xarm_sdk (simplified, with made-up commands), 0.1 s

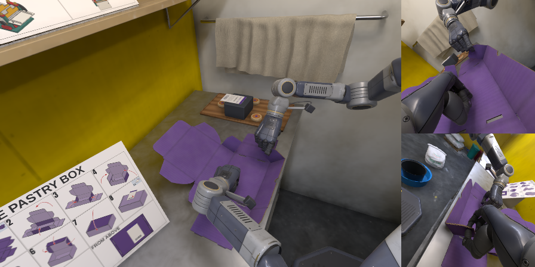R 428 -123 60, 5 0 -100, 7 100 0, 0, tips 18 39 105, 19 54 106, 7 45 62, -10 43 56, -22 41 51. L 499 36 12, 3 -34 -94, -8 94 -34, 0, tips 21 -44 80, 16 -54 126, 6 -43 75, -10 -40 66, -23 -38 60. Base. Camera 294 493 640, 45 -65 -61, -87 -49 -12
right.set_servo_cartesian([427.6, -123.1, 59.5, 179.9, 3.0, 176.2])
right.set_gripper_position(0)
right.move_thumb(18.3, 39.3, 104.5)
right.move_index(19.4, 53.8, 106.4)
right.move_middle(6.7, 44.8, 62.4)
right.move_ring(-10.1, 42.5, 55.7)
right.move_little(-21.8, 41.4, 51.1)
left.set_servo_cartesian([498.7, 36.2, 12.5, -160.3, 0.3, -175.3])
left.set_gripper_position(0)
left.move_thumb(21.0, -43.9, 80.4)
left.move_index(16.2, -54.0, 126.1)
left.move_middle(6.0, -43.4, 74.7)
left.move_ring(-10.1, -40.4, 66.5)
left.move_little(-22.6, -38.4, 59.8)
base.move(0.0, 0.0, 0.0)

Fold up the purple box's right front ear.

right.set_servo_cartesian([450.0, -125.4, 45.1, 180.1, 4.1, 176.0])
right.move_thumb(20.1, 52.5, 97.4)
right.move_index(22.0, 41.0, 98.7)
right.move_middle(6.7, 44.3, 63.1)
right.move_ring(-10.3, 42.8, 55.6)
right.move_little(-21.4, 41.4, 51.0)
left.set_servo_cartesian([496.0, 35.7, -4.9, -161.9, -0.1, -175.7])
left.move_thumb(21.3, -44.6, 79.9)
left.move_index(16.2, -53.7, 125.1)
left.move_middle(6.0, -43.4, 74.6)
left.move_ring(-9.9, -40.0, 66.9)
left.move_little(-22.0, -38.7, 60.3)
base.move(0.1, 0.0, 0.0)
